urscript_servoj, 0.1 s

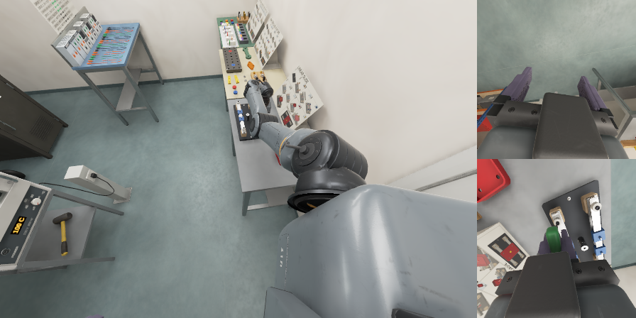R joints 31 41 70 39 73 -73 113, 198 -803 1005, 1 -2 -100, 99 16 0, 20. L joints 29 -2 14 76 -32 -106 20, 579 275 1051, 0 0 -100, 0 -100 0, 94. Torso joints 638. Base. Head -77 60. Camera 175 -65 1754, 11 -49 -87, -98 -22 0
servoj([0.5334, 0.7157, 1.2175, 0.6810, 1.2786, -1.2720, 1.9807]) # right
rq_move(202) # right
servoj([0.5132, -0.0386, 0.2425, 1.3209, -0.5629, -1.8565, 0.3500]) # left
rq_move(0) # left
set_torso([0.638])
set_base([0.000, 0.000, 0.0000])
set_head([-1.3501, 1.0504])

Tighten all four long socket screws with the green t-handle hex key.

servoj([0.5176, 0.7161, 1.1836, 0.6970, 1.2972, -1.3159, 1.9467]) # right
rq_move(226) # right
set_head([-1.3486, 1.0506])
